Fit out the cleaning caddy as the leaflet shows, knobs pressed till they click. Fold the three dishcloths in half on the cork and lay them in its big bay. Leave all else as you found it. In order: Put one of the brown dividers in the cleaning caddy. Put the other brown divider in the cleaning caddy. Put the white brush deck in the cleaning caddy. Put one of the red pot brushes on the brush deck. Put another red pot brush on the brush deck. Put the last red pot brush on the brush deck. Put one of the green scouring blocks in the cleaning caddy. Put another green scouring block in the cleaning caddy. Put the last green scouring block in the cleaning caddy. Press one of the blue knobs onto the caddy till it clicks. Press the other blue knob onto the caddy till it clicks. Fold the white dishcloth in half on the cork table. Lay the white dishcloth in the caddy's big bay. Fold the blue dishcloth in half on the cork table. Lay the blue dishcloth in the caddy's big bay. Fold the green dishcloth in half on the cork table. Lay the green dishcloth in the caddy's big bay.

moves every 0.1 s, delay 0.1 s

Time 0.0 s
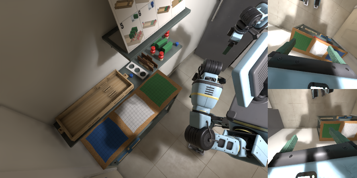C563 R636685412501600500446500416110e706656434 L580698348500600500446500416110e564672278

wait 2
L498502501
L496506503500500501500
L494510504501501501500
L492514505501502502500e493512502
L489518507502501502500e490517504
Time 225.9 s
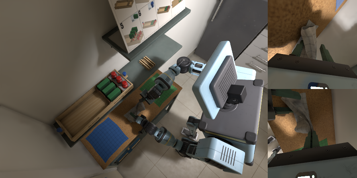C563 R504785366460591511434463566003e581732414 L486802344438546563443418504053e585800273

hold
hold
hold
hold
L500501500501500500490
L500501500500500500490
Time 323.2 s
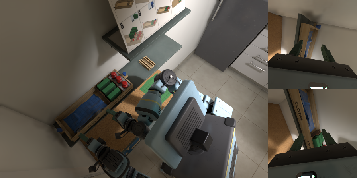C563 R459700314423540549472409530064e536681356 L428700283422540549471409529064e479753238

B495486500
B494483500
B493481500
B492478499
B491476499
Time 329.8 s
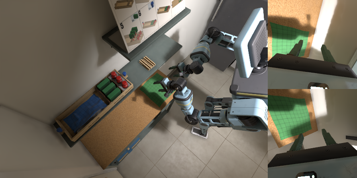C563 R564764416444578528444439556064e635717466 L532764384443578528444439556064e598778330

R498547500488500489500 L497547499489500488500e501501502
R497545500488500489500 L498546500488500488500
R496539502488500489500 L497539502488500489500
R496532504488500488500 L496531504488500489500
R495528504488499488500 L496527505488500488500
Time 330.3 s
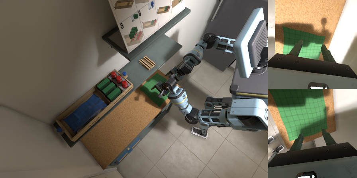C563 R563788416462592509434466567064e636731467 L531788385462592509434466567064e597776333

R495527504488499489500 L496528505488500488500
R496528504488500489500 L495528504488500488500
R496526503488500489500 L496525504489500489500
R497516501493500493500 L498515502494500493500
R499505501 L499505501
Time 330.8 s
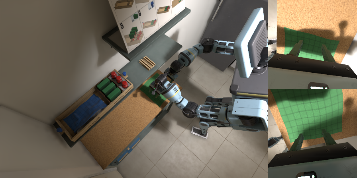C563 R560802418482598488430496571064e636739463 L528802387482598488429496571064e592767342

R500499500500500500500
hold
R500500500
R500501500 L500502500500500499500
R499508503501500498500 L499509503503500495500
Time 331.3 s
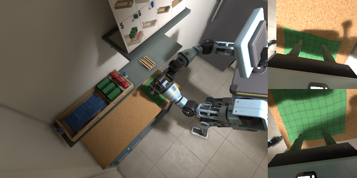C563 R560802418483598488430497571064e636739463 L528802387483598488429496571064e592766342

R498516506501500496500 L498517507506501491500
R498520507502500495500 L497521509507501489500
R498519507502500495500 L497519509507500489500
R499512504 L499511506505500493500
hold
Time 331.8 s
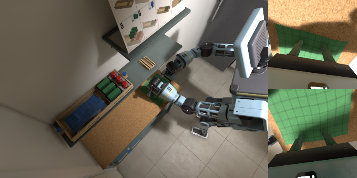C563 R559810421490599490429500571064e634742456 L527811390500600498430501571064e589760346

hold
hold
hold
R500501500 L500502500
R500502500 L500503500
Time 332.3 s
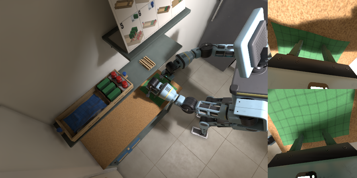C563 R559811421490599490429500571064e634742456 L527811390501600499430501571064e589760346

R500504500 L500504500
R500504500 L500503500
R500503500 L500503500
R500503500 L500503500
R500504500 L500504500
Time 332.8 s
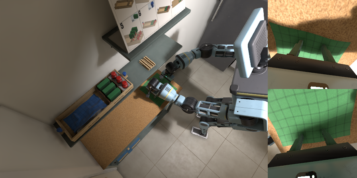C563 R559812421490599490429500571064e634743456 L527812390500600499430501571064e590760346

hold
hold
hold
R500504500
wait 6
R500503500500500499490 L500503500500500500490
R500504500500500499490 L500503500500500500490
R500504500500500500496 L500504500500500499492
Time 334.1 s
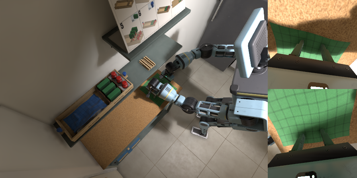C563 R559812422491599490430501571054e634743455 L527812391500600499430500571054e590761346

hold
hold
hold
R500503500500500500490 L500503499500500500490
L500504499
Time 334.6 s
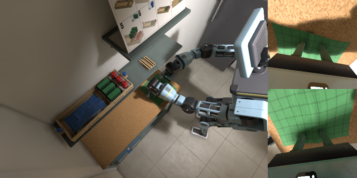C563 R559812421490599490430500571042e634743456 L527812391500600500430500571040e590760346

R500504500500500500497
hold
hold
hold
R500504500500500500490 L500504500500500499490
R500503500500500500490 L500504500500500499490
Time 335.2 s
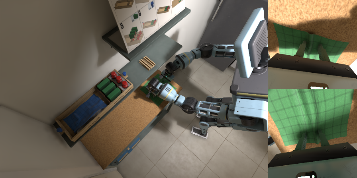C563 R559812421490599490430500571030e634743456 L527812391500600500430500571036e590760346

R500504500500500499497 L500504499500500500490
hold
hold
hold
R501503500500500500490 L500504499500500499490
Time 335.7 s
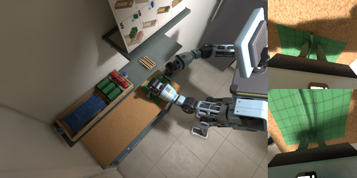C563 R559812421490599490430500571028e634743455 L527812391500600500430500571026e590761346

R501504500500500500490
R500504500500500500497 L500504500500500500497
hold
hold
hold
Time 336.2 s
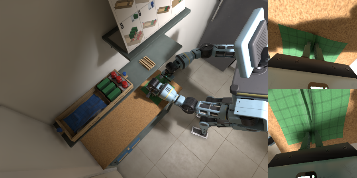C563 R559812421490599490430500571016e634743456 L527812391500600500430500571015e590761346

R500504501500500499492 L500504499500500499493
R500504501500500499492 L500504499500500499493
R500504501500500500495 L499504500
hold
hold
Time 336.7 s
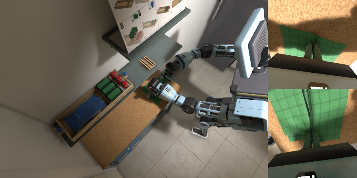C563 R559812421490599489430501571005e634743456 L527812390500600500430500571006e590760346

hold
hold
R500505501
hold
R500504501 L499503500
hold
L499504500
hold
hold
hold
hold
hold
hold
R500505501
L499503500
R500504501
L499504500
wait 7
R500505501
hold
R500504501
hold
hold
hold
hold
L499503500
hold
L499504500
hold
hold
hold
R500505501
hold
R500504501
hold
hold
hold
hold
L499503500
hold
L499504500
hold
hold
R500503501 L499502500
R500501501 L499501500
L499500500500500500495
hold
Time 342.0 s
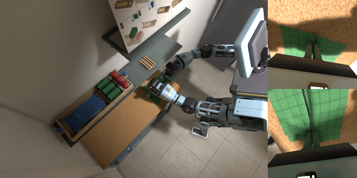C563 R559812421490599490430501571005e634743456 L527812390501600500430501571005e590761346

hold
hold
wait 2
R499496501501500500500 L500495500500500501500
R499491502502500501500 L500490500501499502500
R499487501503500502500 L500487500502499502500
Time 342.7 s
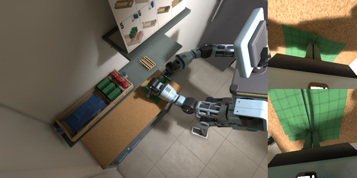C563 R559810422490599491430499571005e634742457 L527810391499600500430499571002e590762345

R499487500502500502500 L500487500502500502500
R499487500502500501500 L500487500502500502500
R499487501502500502500 L500487501502500502500
R498484502505500505500 L499484502504500504500
R497481503507500507500 L498481503507500507500
